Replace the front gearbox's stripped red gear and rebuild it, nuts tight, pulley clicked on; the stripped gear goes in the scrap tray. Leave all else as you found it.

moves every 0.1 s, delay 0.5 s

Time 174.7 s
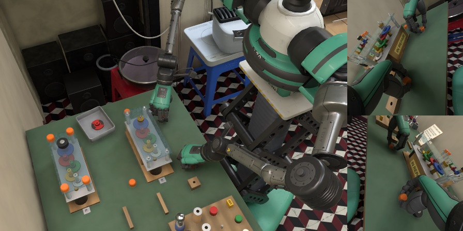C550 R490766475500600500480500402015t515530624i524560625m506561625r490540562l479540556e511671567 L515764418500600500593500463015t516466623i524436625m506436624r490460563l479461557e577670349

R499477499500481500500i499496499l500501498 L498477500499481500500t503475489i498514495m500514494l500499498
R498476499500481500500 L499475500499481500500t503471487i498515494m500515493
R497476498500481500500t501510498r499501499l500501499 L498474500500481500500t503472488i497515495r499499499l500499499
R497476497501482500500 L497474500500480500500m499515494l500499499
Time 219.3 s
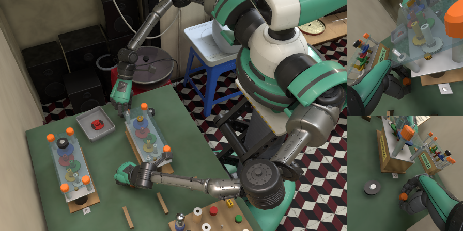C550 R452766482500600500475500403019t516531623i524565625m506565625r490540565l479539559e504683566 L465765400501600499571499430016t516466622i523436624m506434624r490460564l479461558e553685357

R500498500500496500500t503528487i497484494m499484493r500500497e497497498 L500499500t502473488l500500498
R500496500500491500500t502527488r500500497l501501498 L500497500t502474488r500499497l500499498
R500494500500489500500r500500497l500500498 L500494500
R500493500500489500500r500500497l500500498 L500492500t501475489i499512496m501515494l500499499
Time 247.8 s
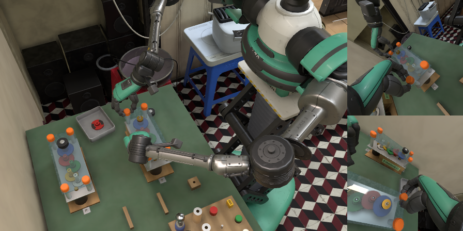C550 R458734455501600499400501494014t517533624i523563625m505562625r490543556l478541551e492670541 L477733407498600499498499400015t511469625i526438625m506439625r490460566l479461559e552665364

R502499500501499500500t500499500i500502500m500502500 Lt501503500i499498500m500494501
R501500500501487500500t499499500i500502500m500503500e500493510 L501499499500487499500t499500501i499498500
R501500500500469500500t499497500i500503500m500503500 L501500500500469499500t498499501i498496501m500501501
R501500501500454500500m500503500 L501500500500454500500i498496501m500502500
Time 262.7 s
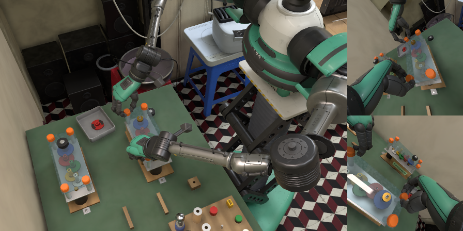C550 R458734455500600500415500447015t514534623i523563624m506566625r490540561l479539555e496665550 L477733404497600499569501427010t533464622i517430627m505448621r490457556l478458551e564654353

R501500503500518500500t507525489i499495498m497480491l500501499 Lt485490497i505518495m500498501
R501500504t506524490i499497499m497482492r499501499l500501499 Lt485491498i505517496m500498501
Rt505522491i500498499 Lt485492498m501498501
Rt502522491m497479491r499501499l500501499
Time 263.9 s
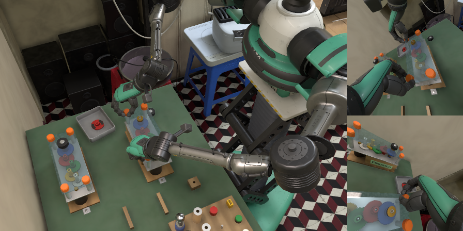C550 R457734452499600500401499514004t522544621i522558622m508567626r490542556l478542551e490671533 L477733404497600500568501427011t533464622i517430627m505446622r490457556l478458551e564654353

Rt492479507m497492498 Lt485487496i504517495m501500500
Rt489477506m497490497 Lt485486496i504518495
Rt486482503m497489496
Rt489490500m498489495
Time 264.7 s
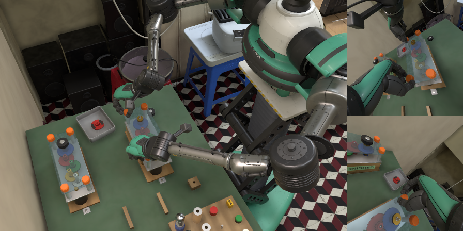C550 R457734454499600501412499548019t518530625i524562625m507565627r490540566l479539559e490673527 L477733404497600499568501427011t533465622i517431627m506446622r490457556l478458551e564654353

R502499499t501505499m500497498 Li503518495
Rt503501499i500504500m500502499 Lt485487496
R502499499499499500500t504494499i500510500m500509499 Lt485488496i503517495
R501498499499498500500t504495500i500511499m500510499 Lt485488497
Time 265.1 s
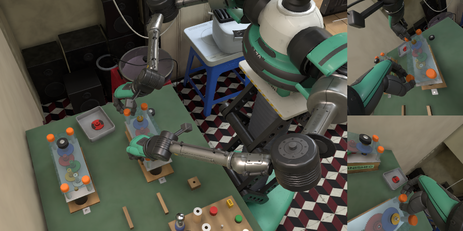C550 R457733455499600500412499548022t509524625i524562626m505560625r490540566l479539559e490673527 L476733404496600498570502428012t533465622i519430627m506446622r490457556l478458551e564654353

Rt503498500i500506500m501509500 Lt485489497i503517496
R501499501500499500500i500501500m501504501 Lt485488496
R501500501500499500500
R501500501500499500500m500500501 Lt485489497
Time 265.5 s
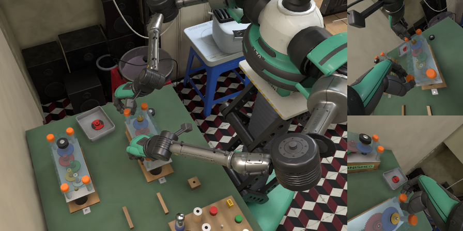C550 R457734454499600501412499548021t511526624i524564626m505561624r490540566l479539559e490673527 L476733404496600498570502428012t533465622i519430627m506446622r490457556l478458551e564654353

R500499501500499500500i500499500 Lm500499500
hold
R501499500
hold
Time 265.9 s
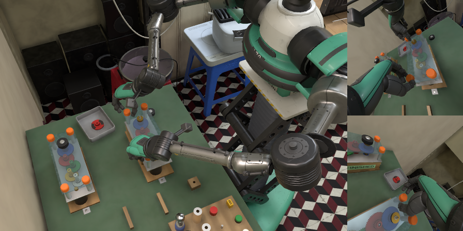C550 R458733454500600500411500546034t514523624i524572625m506571625r490540566l479539559e490673527 L476733404496600498570502428012t533465622i519430627m506446622r490457556l478458551e564654353

hold
R502500501
R502501501 Lt485488497
R502501502
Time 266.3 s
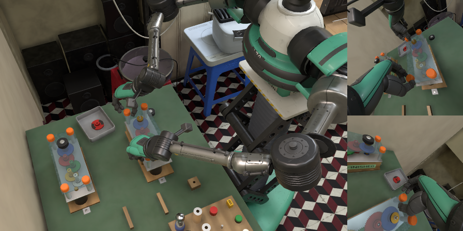C550 R457733454500600500411500545033t515523624i524571625m506571625r490540566l479539559e490673527 L476733404496600498570502428012t533465622i519430627m506446622r490457556l478458551e564654353

R502500501t500505500i500496500m500496500
R502500501t500505500i500495500m500490500 Lt485489497
R501500501500499500500t500505500i500495500m500495500
R501500501500498500500t500505500i500495500m500495500 Lt485490497i503517496m500499501
Rt500505500i500495500m500499500 Li503516496
R501500500500499500500t500505500i500499500
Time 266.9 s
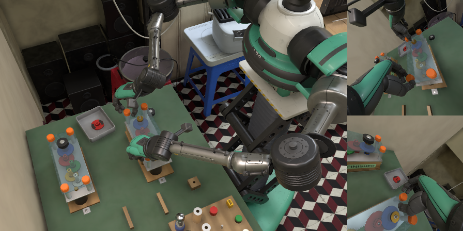C550 R458734454500600500411500545033t515523624i524571625m506571625r490540566l479539559e490673528 L476733404496600498570502428012t533465622i519430627m506446622r490457556l478458551e564654353

R501500500500499500500t500505499i499496499m500497499
Rt501513495i498492497m500493497r500500497l500501498 Lt485489497i503516495
Rt502515494i498490497m500491496l501500497 Li503517495
Rt502516494i499490497r500500497l501500497 Lt485488497m500501500
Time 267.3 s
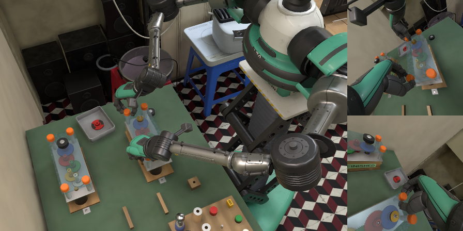C550 R458734454500600500410500543021t515528625i524565626m506564626r490540566l479539559e490673528 L476733404496600498570502428013t533465622i519430627m506445622r490457556l478458551e564654353

Rt502521492i499488496m499490496r500500497l501500497 Lt485486496i503518495m500502499
Rt501513496i499492498m499494498r500500499l500500499 Lt485485495
R501500500500499500500t500502500i499499500m500499500r500500501l500500501
Rt500499500i499501500m501501500 Lt485486496
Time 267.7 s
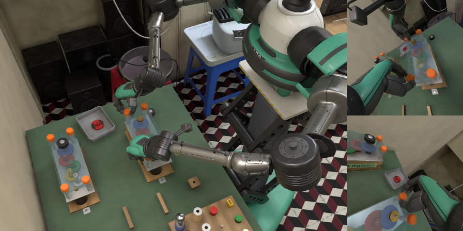C550 R458734454500600500409500542016t515532624i523564625m506562625r490540564l479539558e490673528 L476733404496600498570502428013t533465622i519430627m506445622r490457556l478458551e564654353

R501500500500498500500t500498500i500502500m501502500
R501500500500494500500t500498500i500502500m500502500
R502500500500482500500t500497500i500503500m500502500 Lt485487496m500499500
R502499501500469500500m500502500 Li502518495
R502499501500457500500t500497500i500501500e507485538 Lt485488496i502517495
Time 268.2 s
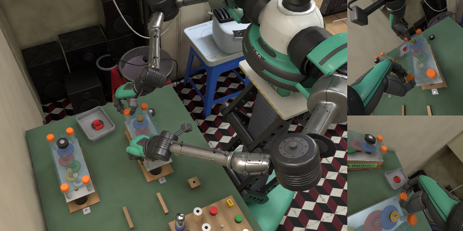C550 R458734454500600500409500542017t515532624i523565625m506563625r490540563l479539557e490673528 L476733404496600498570502428012t533465622i520430627m506447622r490457556l478458551e564654353

R501499501500449500500m500501500 Lt485487496i503518495
R502500501500446500500i500499500 Lt485486496i503518495
R502499501499448500500 Lt485485495i502519495m500501500
R502499501499456500500e509486522 Li502519495
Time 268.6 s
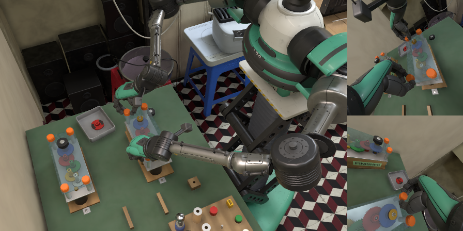C550 R458734454500600500402500519022t515530623i523568625m506565625r490540563l479539557e491672534 L476733404496600498570502428012t533465622i520430627m506446622r490457556l478458551e564654353

R501499501499469500500t500502501i500496500m500501500r500500503l500500503
R501499500499485500500i500499500
Rt500503501 Lt485486496i503518495
Rt500502500i500498500m500499500 Lt485487496m500499500
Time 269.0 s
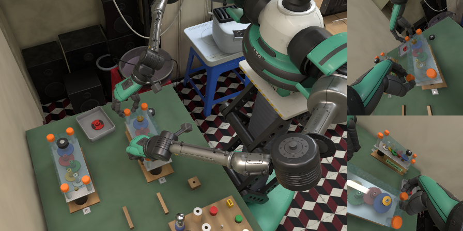C550 R458734455500600501414501448024t515528623i523568625m506567625r490540563l479539557e495666550 L476733404496600498570502428012t533465622i520430627m506446621r490457556l478458551e564654353

R501500501500507500500t501514496i499490498m500493498r500500498l500500498
R501500500500520500500t503527489i498484495m499486495r500500497 Lt485488497
R501500500500526500500t504531486i498482494m499483493r500500497l501500497 Li503517496m500499501
R501499501500517501500t503528487r500500497l501501497
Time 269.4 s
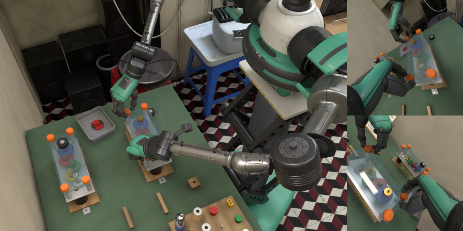C550 R458734455500600500432500426023t515529624i523567626m506568625r490540566l479539560e497663553 L476733404496600498570502428012t533465622i519430627m506447622r490457556l478458551e564654353

Rt503528487i497483494m500484493r500500497 Lt485488497
R500499502500501500500t503527488i497485495r500500497l500500498 Lt485489497
Rt502524489i497486495m500485494r500500497l500500498 Lt484490497i503516495m500499500
R500499502500505500500t502521491i498488496m500487495l500500498 Lt484492498i503516496
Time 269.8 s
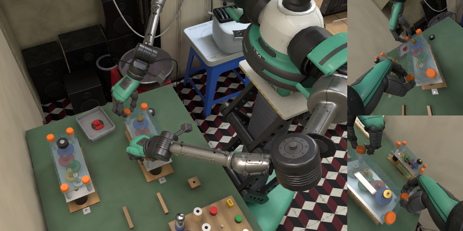C550 R458734454500600500418500443014t516535623i524563625m505565625r490540563l479539557e496665551 L476733404496600498570502428012t533465622i520430627m506446622r490457556l478458551e564654353

R500499502501518500500t501519493i498489497m500488496r500501497l500501498
R500499501501530500500t501517494i498490497m500489496l500501498e492507482 Lt487487496i502517495m500501499
R500500502500536500500t500516495i498491497m500490497 Lt497490496i500516495
R501500502500532500500t500514495i498492497m500492497r499501499l500501499 Lt499493498i500516496m500502500
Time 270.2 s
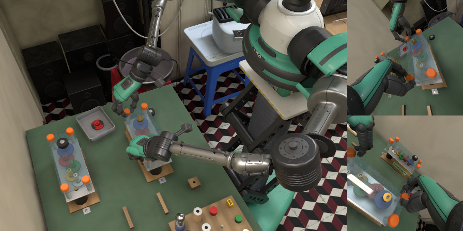C550 R458734454500600499415500448013t516535623i524562625m506565625r490540560l479540554e496665550 L476733404496600498570502428013t533465622i520430627m506445622r490457556l478458551e564654353

R501500502500519500500t500513496i498493498l500501499 Lt500496499i500514497
R502500503t500512496i498494498m500493498r500502499
Rt500513496 Lt499513504i501505498m501493503r500502507l501502506
Lt499515505i502506498
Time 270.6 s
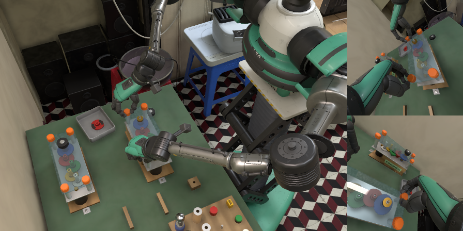C550 R458734454500600500402500481014t516534624i524562625m506564625r490541557l479541552e493668544 L475733403495600498569502428003t516458621i522434626m506445622r490457556l478458551e564654353

R502500503501505500500m499493497 Lt499514504i502507498
R501500502501518499500e495502484 Lt500503501i502509498m500498501r500500502
R501500502500530499500 Li502510497r500500502l500500502
R501500502500536500500 Lt500497499i501511497r500500502
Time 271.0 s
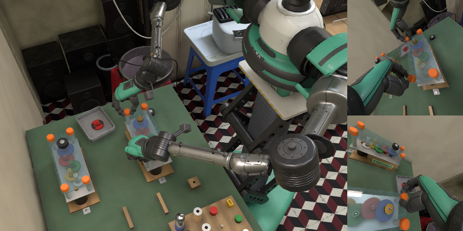C550 R458734454500600499400500498015t516534624i524563625m507565625r490543556l478542551e492670540 L475733403495600499569502428004t515458621i522435627m506445623r490458558l478459552e564654353

R502500503501531500500t500515494i498492497m500493497 Li501512497l500500502
R502500503501518500500 Lt500499500i501513497r500501501
Rt500516494i499491497m500492497 Li501514496r500501501
Rt500520493i499490497m500491497
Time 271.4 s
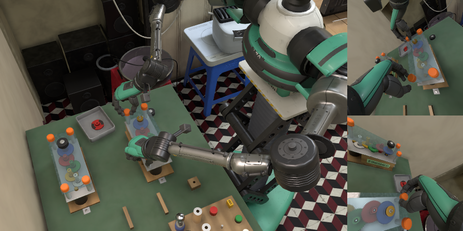C550 R458734454500600499402500520015t516533624i524562625m506564625r490543556l478542551e490671534 L475733403495600498569502428018t515469625i523433627m506439625r490459564l479460557e564654353

Rt501525490i498488496m500489495 Li500515495
Rt500515495i498493498m500493498 Li499515495
Rt500502500i499499500m500499500 Li499516495
R503500503500498499500t500499500i500501500m500501500 Li498516494
